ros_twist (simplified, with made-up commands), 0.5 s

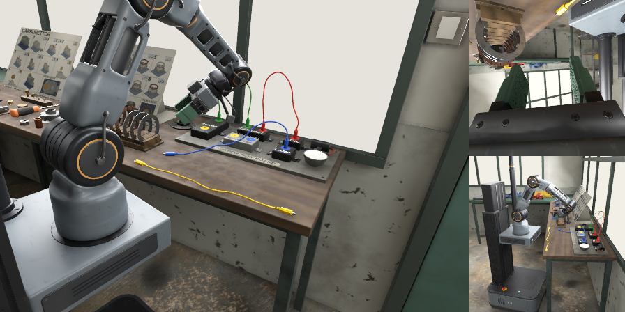R 391 88 147, -55 52 -65, -64 -77 -7, 56. Base. Camera -188 -544 425, 72 54 -43, 63 -78 7

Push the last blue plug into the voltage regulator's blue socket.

twist: {linear: {x: -0.007, y: 0.007, z: -0.019}, angular: {x: 0.07, y: 0.26, z: -0.14}}
gripper: {position: 0.056}
cmd_vel: {linear: {x: 0.000, y: 0.000}, angular: {z: 0.000}}
